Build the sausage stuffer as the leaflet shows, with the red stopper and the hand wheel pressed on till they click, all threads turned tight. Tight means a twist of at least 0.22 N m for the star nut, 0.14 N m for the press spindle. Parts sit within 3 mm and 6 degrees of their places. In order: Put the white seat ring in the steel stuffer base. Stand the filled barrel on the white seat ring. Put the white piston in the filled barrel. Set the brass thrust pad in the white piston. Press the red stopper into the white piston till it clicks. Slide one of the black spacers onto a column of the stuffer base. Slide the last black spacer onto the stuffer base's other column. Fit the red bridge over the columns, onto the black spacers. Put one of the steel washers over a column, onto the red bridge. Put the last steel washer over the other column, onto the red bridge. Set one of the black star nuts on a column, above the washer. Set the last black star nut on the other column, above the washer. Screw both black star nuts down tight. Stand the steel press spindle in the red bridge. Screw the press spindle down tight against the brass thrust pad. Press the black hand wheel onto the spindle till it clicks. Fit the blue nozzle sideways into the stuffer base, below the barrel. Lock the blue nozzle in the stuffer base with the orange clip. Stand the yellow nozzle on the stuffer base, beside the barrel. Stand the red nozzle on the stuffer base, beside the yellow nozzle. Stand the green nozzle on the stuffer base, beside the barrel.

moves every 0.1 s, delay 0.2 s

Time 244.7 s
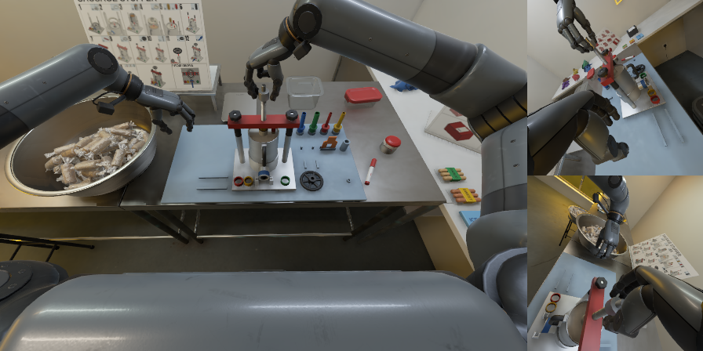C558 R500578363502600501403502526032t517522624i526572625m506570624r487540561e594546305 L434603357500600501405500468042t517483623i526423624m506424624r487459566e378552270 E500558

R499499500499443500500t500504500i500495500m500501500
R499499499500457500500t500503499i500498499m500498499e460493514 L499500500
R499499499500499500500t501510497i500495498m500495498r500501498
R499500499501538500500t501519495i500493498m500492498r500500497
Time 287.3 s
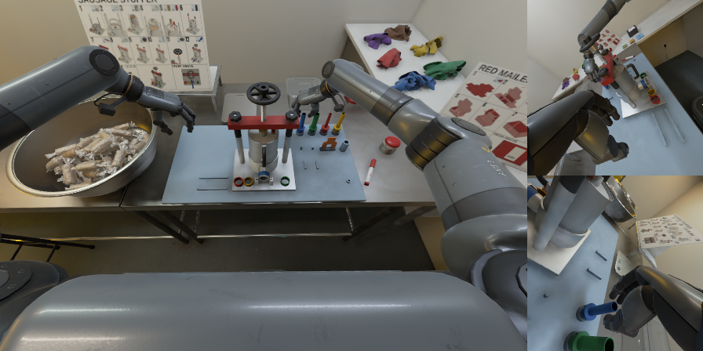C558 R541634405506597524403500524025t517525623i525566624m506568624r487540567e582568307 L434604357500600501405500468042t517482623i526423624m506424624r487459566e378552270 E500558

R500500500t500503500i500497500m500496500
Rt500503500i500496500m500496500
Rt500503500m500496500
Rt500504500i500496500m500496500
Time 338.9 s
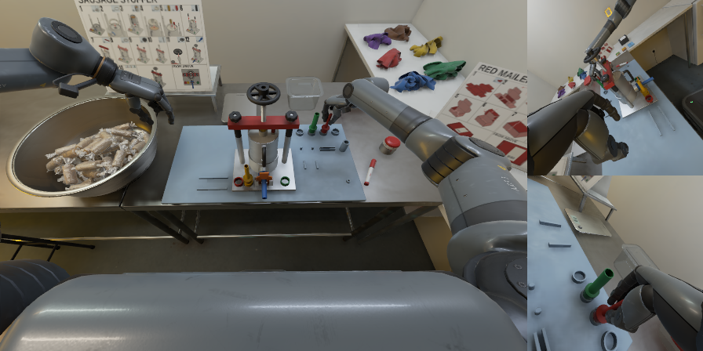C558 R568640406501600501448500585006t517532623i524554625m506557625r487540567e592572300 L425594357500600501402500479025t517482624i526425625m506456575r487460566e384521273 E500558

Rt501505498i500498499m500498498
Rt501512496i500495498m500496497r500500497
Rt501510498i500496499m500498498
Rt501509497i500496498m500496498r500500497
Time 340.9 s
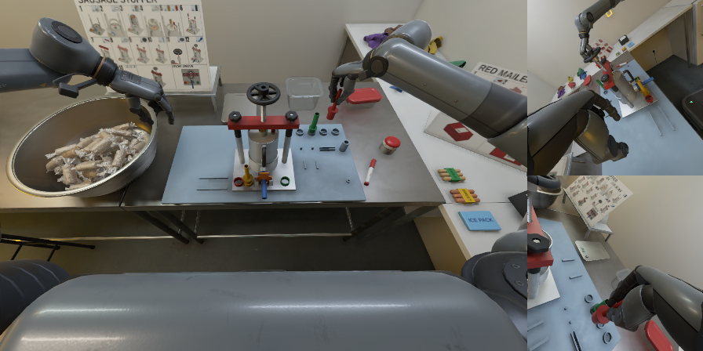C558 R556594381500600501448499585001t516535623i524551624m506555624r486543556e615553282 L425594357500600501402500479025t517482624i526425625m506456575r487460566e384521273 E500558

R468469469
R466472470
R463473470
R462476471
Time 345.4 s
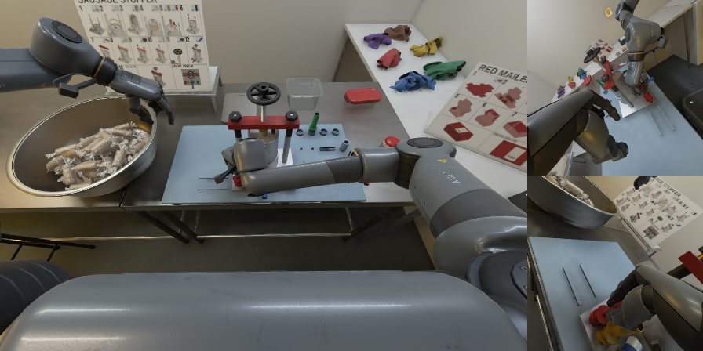C558 R475636337500600499447501585003t516533624i524552624m506556625r486543556e578577304 L425594357500600501402500479025t517482624i526425625m506456575r487460566e384521273 E500558

Rt500497500i500503500m500503500
Rt501492500i501514500m500510499r500499504
Rt501494500i501512500m500509499r500499505
Rt500497500m500506500r500499505
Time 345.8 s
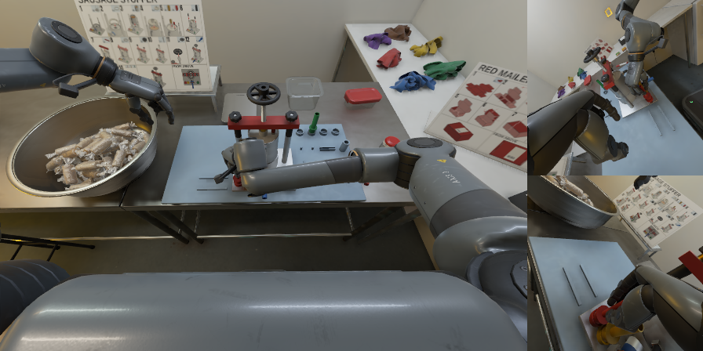C558 R475636337500600499447501585010t516531624i524555624m506559625r486543557e578577304 L425594357500600501402500479025t517482624i526425625m506456575r487460566e384521273 E500558

Rt500501500m500501500r500499505
Rr500499505
Rr500499504
hold
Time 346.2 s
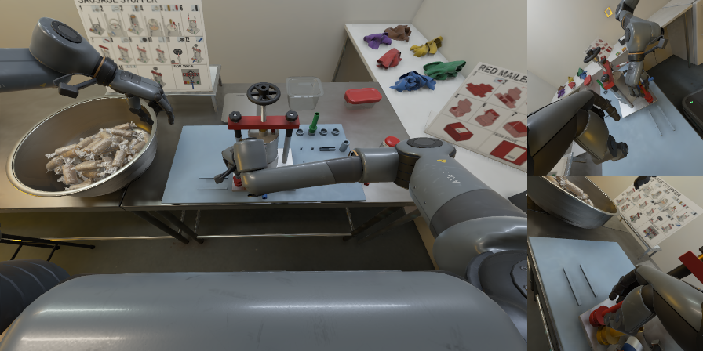C558 R475636337500600499447501585023t517527624i525566624m506566625r487541563e578577304 L425594357500600501402500479025t517482624i526425625m506456575r487460566e384521273 E500558

hold
R500490500
R500478500t500497500i500503500m500503500
R500468500t500493500i501506500m500507500e503484506
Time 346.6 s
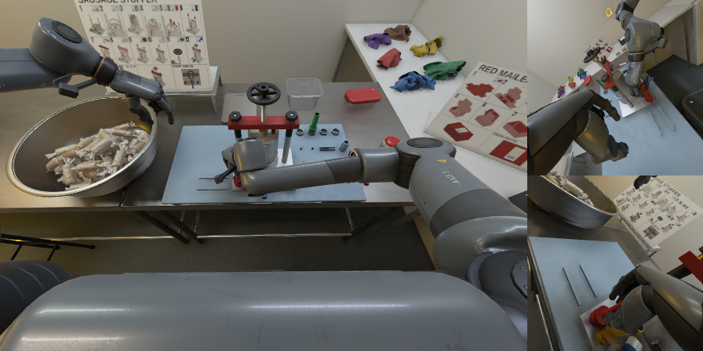C558 R475636337500600499447501585022t517527624i525566624m506566624r487540566e578577305 L425594357500600501402500479025t517482624i526425625m506456575r487460566e384521273 E500558

R501462499t500494500m500506500e503481507
R502455500e504478507
R502450500e504476507
R505448500500499500500e505474506
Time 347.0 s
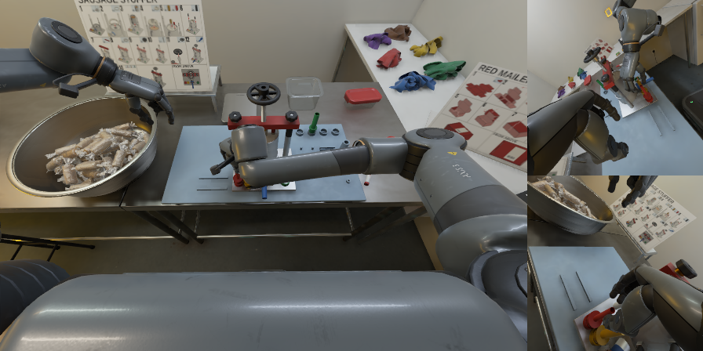C558 R475621337500600500447500585034t517522624i526572624m506572624r487540566e580569307 L425594357500600501402500479025t517482624i526425625m506456575r487460566e384521273 E500558

R507447500e508474504
R511447502500499500500e509473502
R514448502500499500500
R518450504500498500500
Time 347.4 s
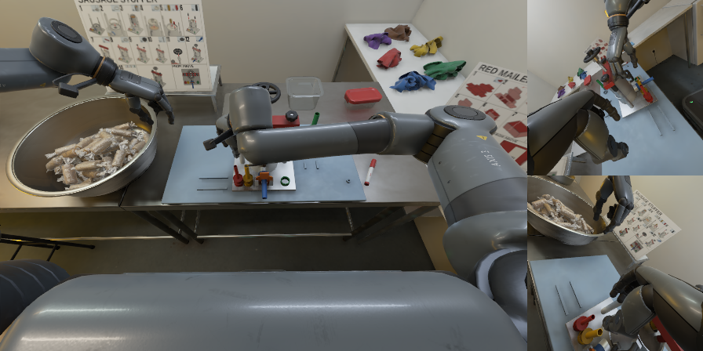C558 R477599338500600500447500584034t517521624i526572624m506573624r487540566e583558309 L425594357500600501402500479025t517482624i526425625m506456575r487460566e384521273 E500558

R522452507
R528456511
R532460515500499499500
R536468522
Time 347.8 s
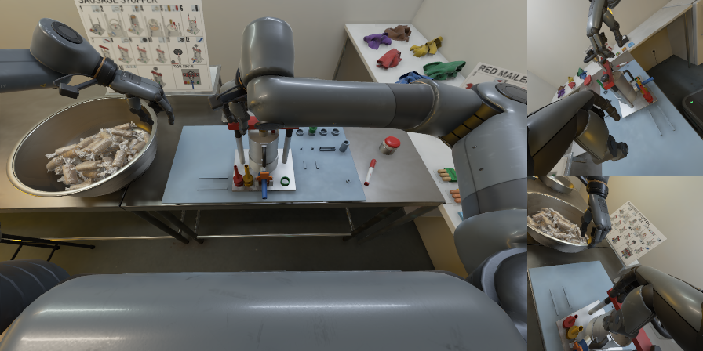C558 R486578340500600500445500583034t517521624i526572624m506573624r487540566e590549307 L425594357500600501402500479025t517482624i526425625m506456575r487460566e384521273 E500558

R537477528500499500500
R537488534e519493486
R536497539500499500500
R535504541500499500500
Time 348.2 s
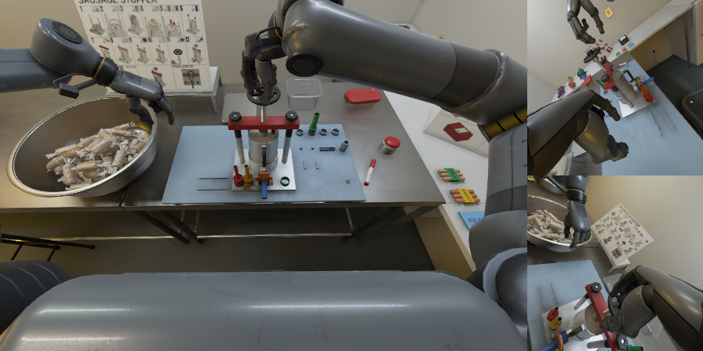C558 R501565351500600500444500583034t517521624i526572624m506573624r487540566e599544301 L425594357500600501402500479025t517482624i526425625m506456575r487460566e384521273 E500558

R533510541500499500500
R532515541500499500500
R531519541
R530522539501499500500
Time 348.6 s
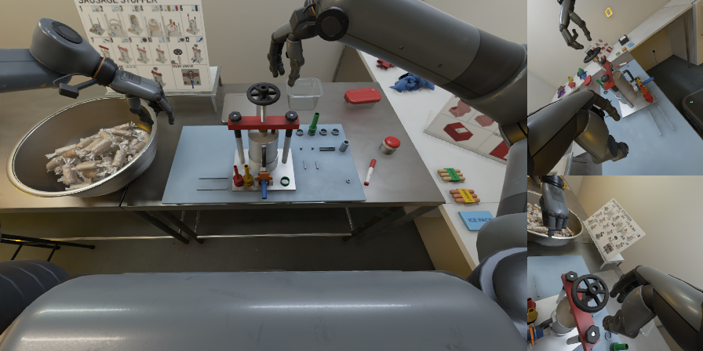C558 R516568368500600500442500582034t517521624i526572624m506573624r487540566e602546298 L425594357500600501402500479025t517482624i526425625m506456575r487460566e384521273 E500558

R530525536501499500500
R530528534500499500500
R530530532500499500500
R531532529501499500500
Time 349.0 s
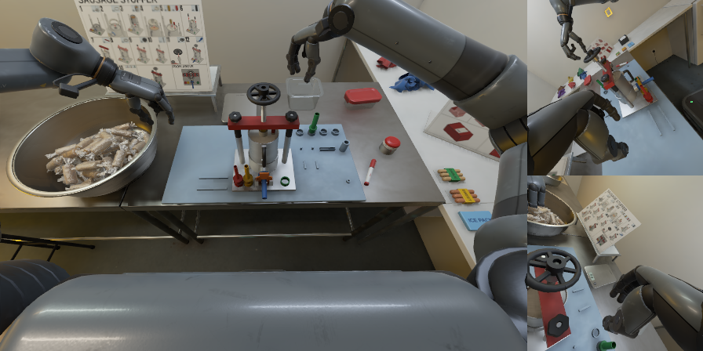C558 R529578385500600500441500581034t517521624i526572624m506573624r487540566e601550299 L425594357500600501402500479025t517482624i526425625m506456575r487460566e384521273 E500558

R530535527501499500500
R529538524501499500500e495511503
R528540521501499500500e494511504
R525543517501499500500e493514504
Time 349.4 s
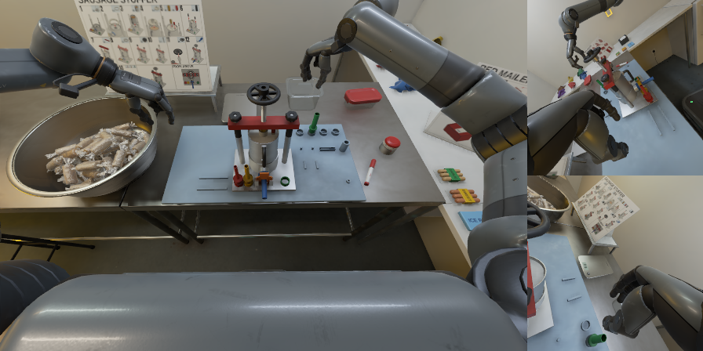C558 R542592397500600500440500580034t517521624i526572624m506573624r487540566e599555300 L425594357500600501402500479025t517482624i526425625m506456575r487460566e384521273 E500558

R521545514
R516548511500499500500
R512546508
R507538504501499500500
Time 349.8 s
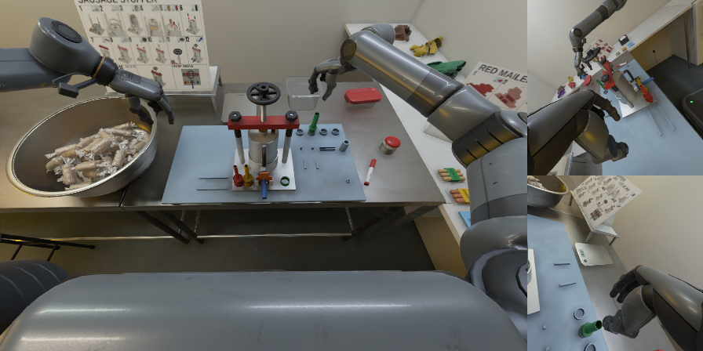C558 R552611404500600500439500579034t517521624i526572624m506573624r487540566e595562301 L425594357500600501402500479025t517482624i526425625m506456575r487460566e384521273 E500558

R503527501
R501514499
hold
R500499500
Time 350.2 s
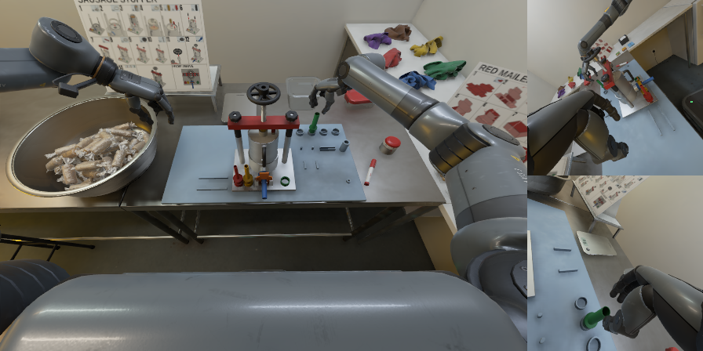C558 R555626406500600501437499578034t517521624i526572624m506573624r487540566e592567302 L425594357500600501402500479025t517482624i526425625m506456575r487460566e384521273 E500558

hold
R500501500
R500508500
R500516500
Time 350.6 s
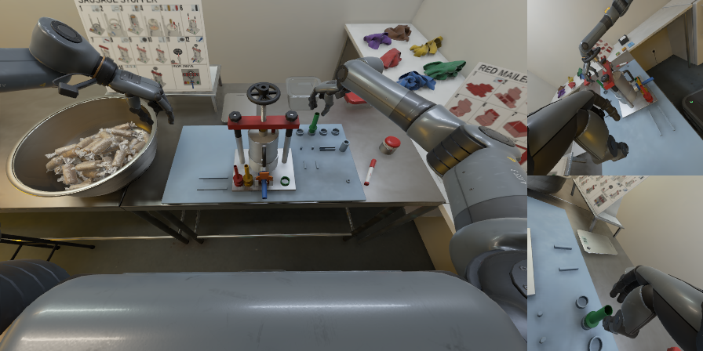C558 R555627406500600501438499578034t517521624i526572624m506573624r487540566e592567302 L425594357500600501402500479025t517482624i526425625m506456575r487460566e384521273 E500558

R500522500499500500500
R500525500t500504500i500498500m500497500
R500523500t500506500i500496500m500495500
R500518500
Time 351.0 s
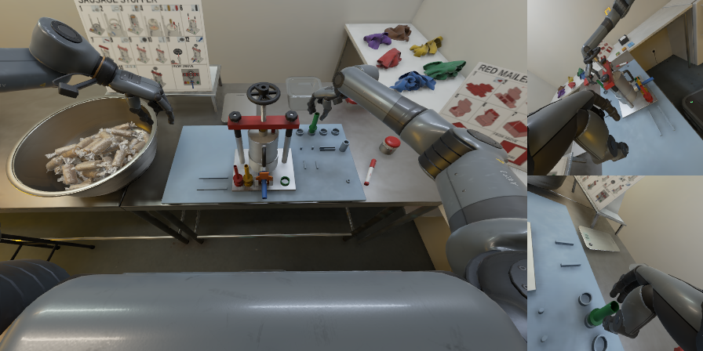C558 R555635406500600500437500578033t517522624i526572624m506572624r487540566e588571303 L425594357500600501402500479025t517482624i526425625m506456575r487460566e384521273 E500558

R500510500t500505500i500496500m500495500
Rt500504500i500496500m500495500
R500499500500500499500t500504500i500496500m500495500
Rt500504500i500496500m500495500
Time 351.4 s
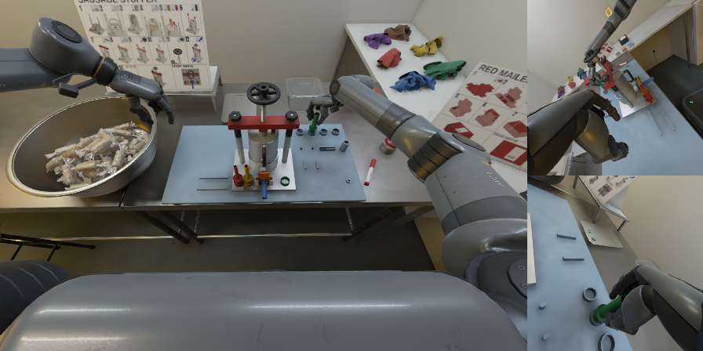C558 R555640406500600500437500578021t517529624i525567624m506565625r487540566e586573303 L425594357500600501402500479025t517482624i526425625m506456575r487460566e384521273 E500558

Rt500504500i500496500m500495500
R500500500t500499500i500496500m500499500
Rt500501499i500501500m500499499
Rt500508498i500499499m500497498
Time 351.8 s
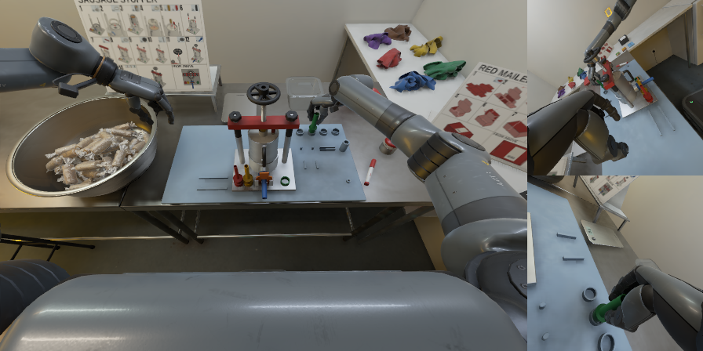C558 R555640406501600500437501578015t517530624i525563625m506562625r487540566e586573303 L425594357500600501402500479025t517482624i526425625m506456575r487460566e384521273 E500558

Rt501514497i500496499m500494498r500500497
Rt501512497
R500498499i500495499r500500497
R500491499i500494498m500493497r500500497
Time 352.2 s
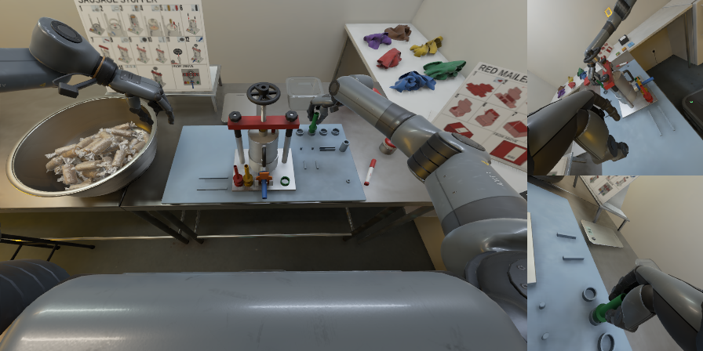C558 R555640406501600500437500578013t517533623i525563625m506562625r487540564e586573303 L425594357500600501402500479025t517482624i526425625m506456575r487460566e384521273 E500558

R500484499r500500497e509491499
R498481492500498500500r500500497
R495483481500495501500
R492487466500491501500t501511497m500494498r500501497
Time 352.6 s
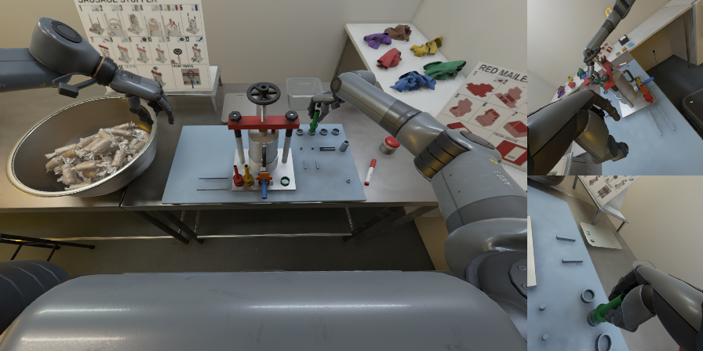C558 R554634405501600500437500577013t517532623i525562624m506561624r487540561e590570302 L425594357500600501402500479025t517482624i526425625m506456575r487460566e384521273 E500558

R489489456500488500500t501513496
R488491450499487500500t501514495i500494498m500493497r500501498
R488491449499486500500t501515495m500492497r500501499
R488492449499485500500i499493498r500501499e526490474
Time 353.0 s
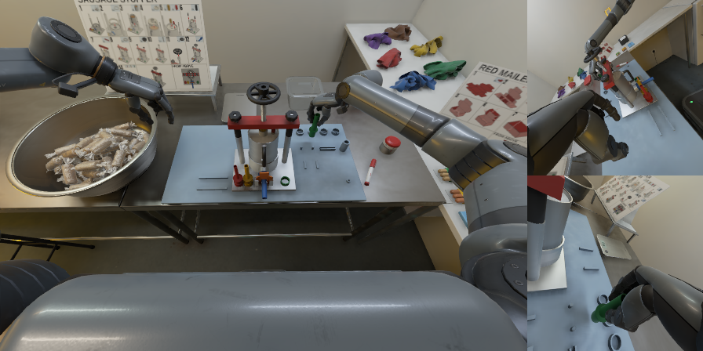C558 R550629388501600501425500567012t517533623i525563624m506561625r487541558e604569292 L425593357500600501402500479025t517482624i526425625m506456575r487460566e384521273 E500558

R488492449499485501500r500501499e523488476
R488493449499486501500e520489477
R489492449499486500500e518488478
R488492449499486500500
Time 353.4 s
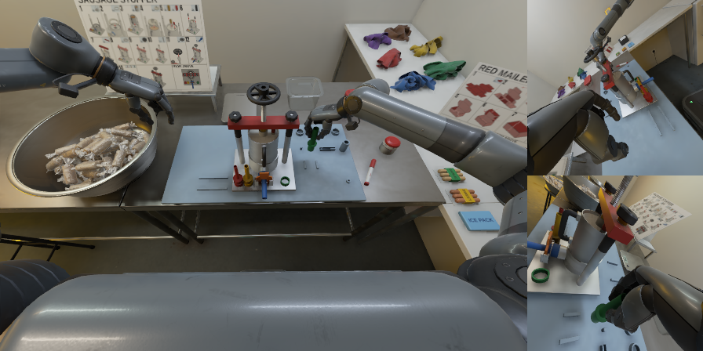C558 R545626366500600501413500550012t517533623i525563624m506561625r486543557e614564281 L425594357500600501402500479025t517482624i526425625m506456575r487460566e384521273 E500558

R486493450499486500500
R478497457500486501500
R469501465500486501500
R461507476499486500500
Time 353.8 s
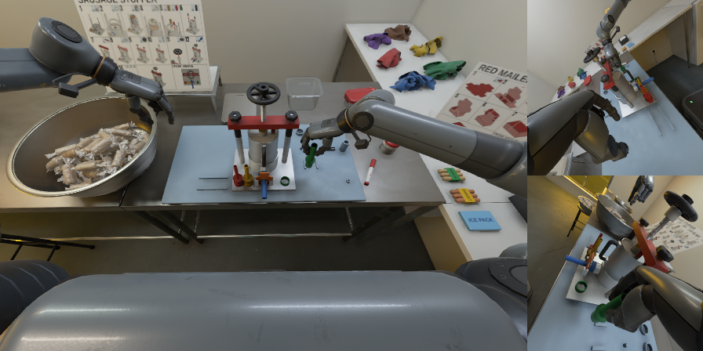C558 R538623346500600501405500531012t517533623i525563624m506561625r486543556e619560274 L425594357500600501402500479025t517482624i526425625m506456575r487460566e384521273 E500558

R458512487499488500500
R466514495499490500500
R478513498500493500500
R489507499
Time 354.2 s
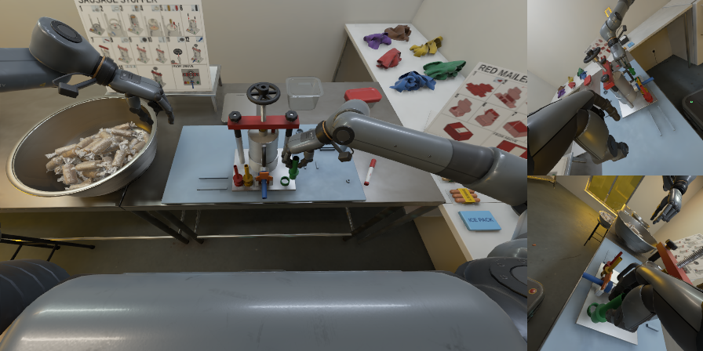C558 R523628338500600500401500514012t517533623i525563624m506561625r486543556e614567280 L425594357500600501402500479025t517482624i526425625m506456575r487460566e384521273 E500558

hold
hold
hold
hold
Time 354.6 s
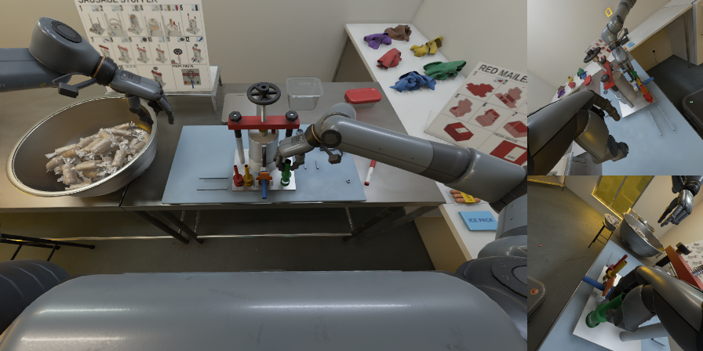C558 R520630338500600501401500511012t517533623i525563624m506561625r486543556e612569282 L425594357500600501402500479025t517482624i526425625m506456575r487460566e384521273 E500558

R501502501500500502500
R503503501501500504500
R503504501
R502504500
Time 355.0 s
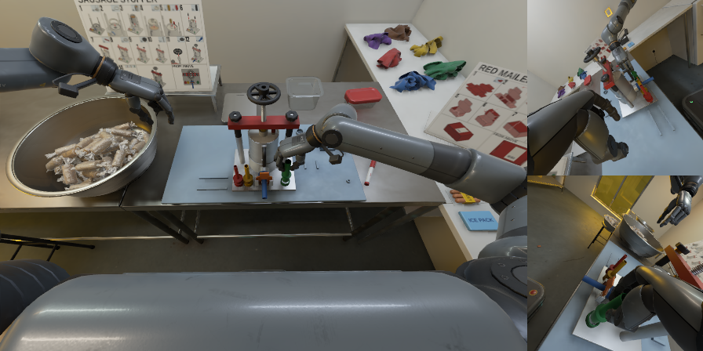C558 R520630338497600501401497511012t517533623i525563624m506561625r486543556e613570280 L425594357500600501402500479025t517482624i526425625m506456575r487460566e384521273 E500558

R500504500
R499504500
R499504500
R500504500
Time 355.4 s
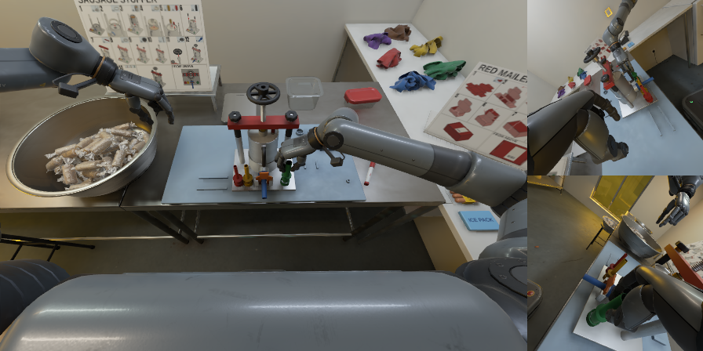C558 R520632339496600501401496511012t517533623i525563624m506561625r486543556e613570280 L425594357500600501402500479025t517482624i526425625m506456575r487460566e384521273 E500558

R501505500
R501505499
R500505499
R500505500t501510497i500494498m500494497
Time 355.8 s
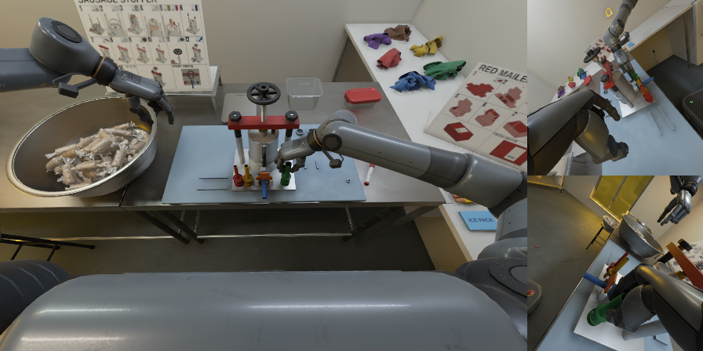C558 R520634339496600502401496511012t517533623i525563624m506561625r486543556e612571280 L425594357500600501402500479025t517482624i526425625m506456575r487460566e384521273 E500558

R500504500t500503499i500498499m500498499
Rt500499500i500501500m500501500
Rt500499500i500502500
Rt500499500i500502500m500502500
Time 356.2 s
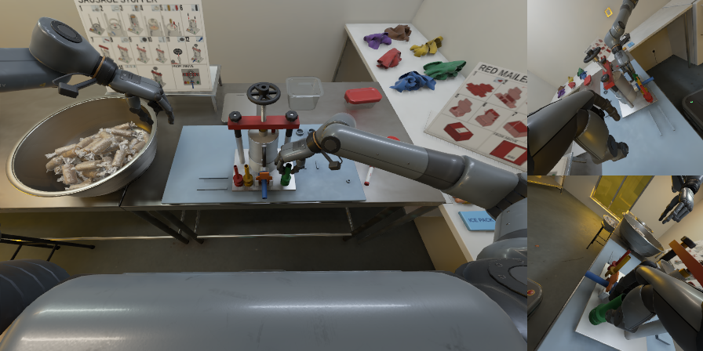C558 R521636338496600501401496511014t517531623i525563624m506562625r486543556e612572280 L425594357500600501402500479025t517482624i526425625m506456575r487460566e384521273 E500558

Rt500498500i500502500m500502500
Rt500494500i501505500m500507500r500499502
Rt500493500i501506500m500507500r500499505
R500500500i500504500r500499505
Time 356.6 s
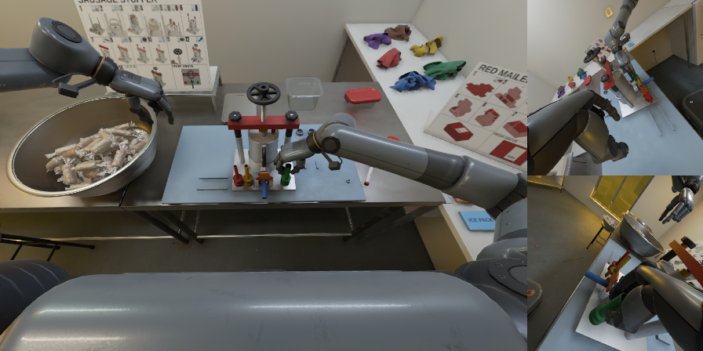C558 R520636338496600501401496511019t517530623i525566624m506564625r486543556e612572280 L425594357500600501402500479025t517482624i526425625m506456575r487460566e384521273 E500558

Rr500499506
Rr500499505
Rr500499504
hold
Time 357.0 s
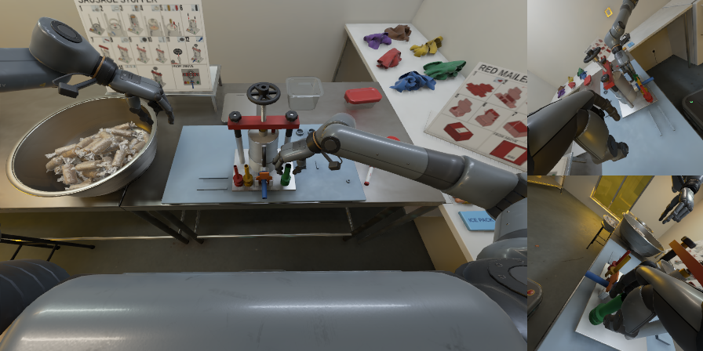C558 R520636339496600502401496511030t517524623i526571624m506571625r487541564e612572280 L425594357500600501402500479025t517482624i526425625m506456575r487460566e384521273 E500558

Rr500500501
Rr500500501
R500498500
R500490500e502492502
R500481500t500496500i500503500m500503499
R500473500t500491500i501509500m500509499
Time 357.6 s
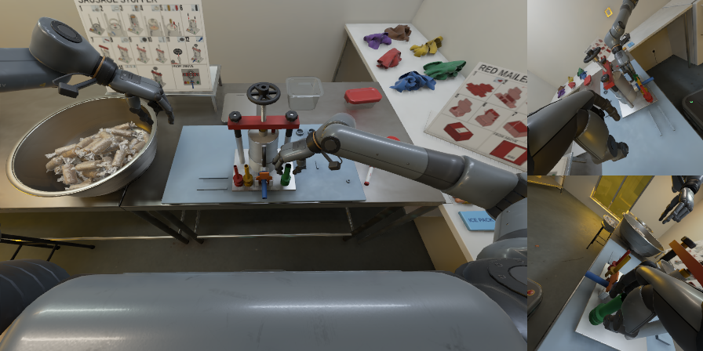C558 R520635339496600501401496511030t517523623i526571624m506571625r487540567e612571280 L425594357500600501402500479025t517482624i526425625m506456575r487460566e384521273 E500558

R503469499t500486500i501514500m500514500
R513471498
R525476497
R536479496499500499500
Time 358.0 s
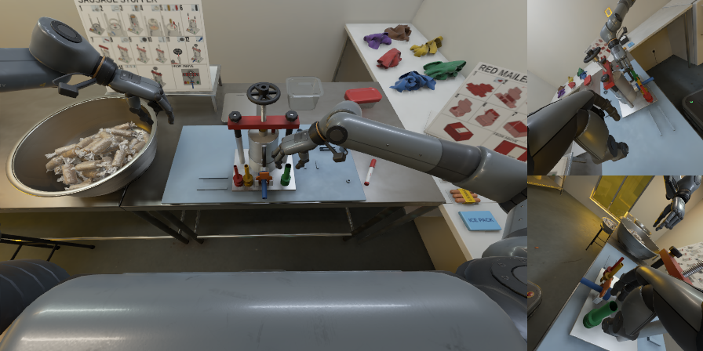C558 R522623338496600502401496511052t517513623i527582624m506582624r487540567e615564279 L425594357500600501402500479025t517482624i526425625m506456575r487460566e384521273 E500558

R543480495
R546479494
R545480494499500499500
R543481495
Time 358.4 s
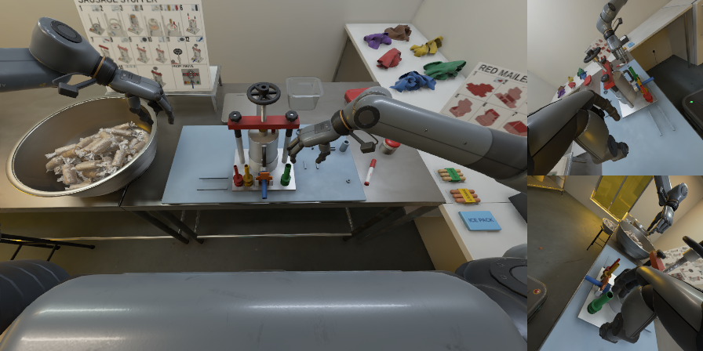C558 R537614337497600501401497511059t517509623i527585624m506585625r487540567e622553269 L425594357500600501402500479025t517482624i526425625m506456575r487460566e384521273 E500558

R541483496
R532487497500500499500
R523491498
R512495499
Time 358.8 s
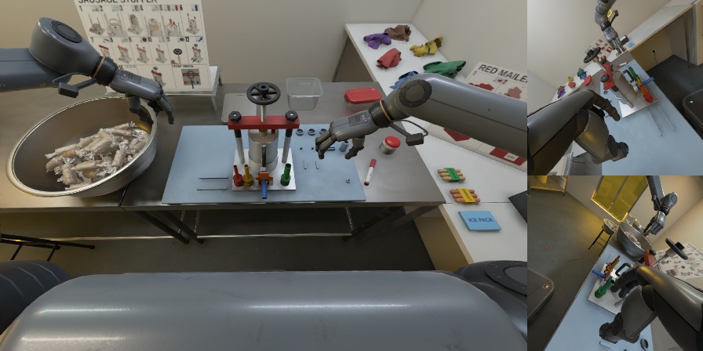C558 R556606335498600501401498511059t517509623i527585624m506585625r487540567e626543259 L425594357500600501402500479025t517482624i526425625m506456575r487460566e384521273 E500558

hold
R500500500
hold
hold
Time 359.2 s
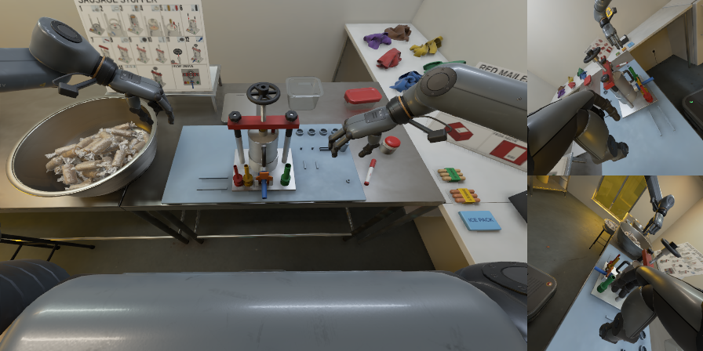C558 R560605334499600501401499511060t517509623i527585624m506585625r487540567e626541258 L425594357500600501402500479025t517482624i526425625m506456575r487460566e384521273 E500558

hold
hold
hold
hold
